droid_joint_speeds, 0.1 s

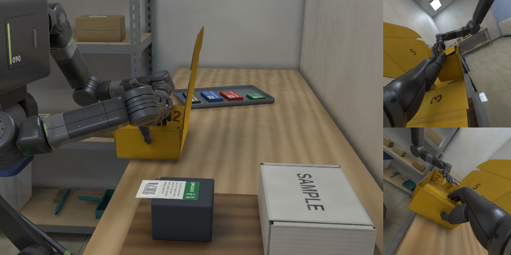R joints 51 28 -39 78 105 -82 -69, 481 -71 889, -7 42 -91, -15 89 42, 52, tips 18 36 125, 19 102 125, 3 102 124, -13 102 121, -28 101 104. L joints 7 31 2 100 103 -79 -63, 385 182 836, 4 -62 -78, -30 74 -60, 28, tips 51 -105 75, 27 -144 97, 4 -153 102, -18 -145 97, -39 -123 84. Torso joints 270. Base. Camera 890 -1153 1302, -25 91 -32, 96 27 1

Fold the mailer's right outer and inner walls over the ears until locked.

[0.00, 0.00, 0.00, 0.00, 0.00, 0.00, 0.00, 0.50, 0.000, 0.000, 0.000, 0.000, 0.000, 0.000, 0.000, 0.000, 0.000, 0.000, 0.000, 0.000, 0.000, 0.000, 0.000, -0.08, 0.02, -0.04, 0.01, 0.11, -0.08, 0.27, 0.69, 0.000, 0.000, 0.000, 0.000, 0.000, 0.000, 0.000, 0.000, 0.000, 0.000, 0.000, 0.000, 0.000, 0.000, 0.000, 0.000, 0.000, 0.000, 0.00]
